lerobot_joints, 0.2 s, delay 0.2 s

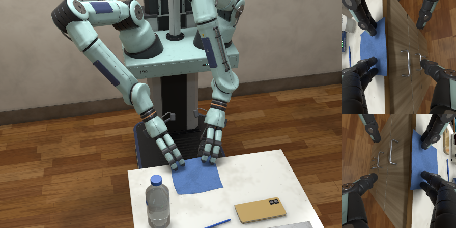R joints 27 52 26 118 25 -21 -44, 654 -125 804, 53 39 -75, 82 1 58, 112, tips 0 -67 177, 15 66 178, -15 68 178. L joints -45 67 -43 115 -31 -45 79, 652 -10 804, 53 -38 -75, -82 -1 -57, 111, tips 0 67 177, 15 -65 178, -15 -68 178. Torso joints 511. Camera 1751 -288 1893, -78 11 -62, 16 99 -3
{"right_j1.pos": 26.5, "right_j2.pos": 52.1, "right_j3.pos": 25.8, "right_j4.pos": 117.6, "right_j5.pos": 25.2, "right_j6.pos": -20.8, "right_j7.pos": -44.4, "right_grip.pos": 73, "right_thumb_x.pos": 0.0, "right_thumb_y.pos": -67.2, "right_thumb_z.pos": 176.9, "right_index_x.pos": 15.2, "right_index_y.pos": 65.6, "right_index_z.pos": 178.4, "right_middle_x.pos": -15.2, "right_middle_y.pos": 68.1, "right_middle_z.pos": 177.6, "left_j1.pos": -45.3, "left_j2.pos": 67.2, "left_j3.pos": -42.9, "left_j4.pos": 115.0, "left_j5.pos": -30.7, "left_j6.pos": -44.8, "left_j7.pos": 79.3, "left_grip.pos": 73, "left_thumb_x.pos": 0.0, "left_thumb_y.pos": 67.0, "left_thumb_z.pos": 176.9, "left_index_x.pos": 15.2, "left_index_y.pos": -65.4, "left_index_z.pos": 178.3, "left_middle_x.pos": -15.2, "left_middle_y.pos": -67.9, "left_middle_z.pos": 177.8, "t1.pos": 510.8}

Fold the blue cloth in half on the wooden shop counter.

{"right_j1.pos": 26.0, "right_j2.pos": 50.5, "right_j3.pos": 26.1, "right_j4.pos": 118.3, "right_j5.pos": 28.5, "right_j6.pos": -20.0, "right_j7.pos": -46.1, "right_grip.pos": 70, "right_thumb_x.pos": 0.0, "right_thumb_y.pos": -67.5, "right_thumb_z.pos": 176.9, "right_index_x.pos": 15.2, "right_index_y.pos": 66.1, "right_index_z.pos": 178.3, "right_middle_x.pos": -15.2, "right_middle_y.pos": 58.9, "right_middle_z.pos": 178.5, "left_j1.pos": -45.7, "left_j2.pos": 65.5, "left_j3.pos": -43.6, "left_j4.pos": 115.4, "left_j5.pos": -34.4, "left_j6.pos": -43.8, "left_j7.pos": 81.3, "left_grip.pos": 71, "left_thumb_x.pos": 0.0, "left_thumb_y.pos": 66.6, "left_thumb_z.pos": 176.8, "left_index_x.pos": 15.2, "left_index_y.pos": -66.0, "left_index_z.pos": 178.3, "left_middle_x.pos": -15.2, "left_middle_y.pos": -61.9, "left_middle_z.pos": 178.7, "t1.pos": 510.6}
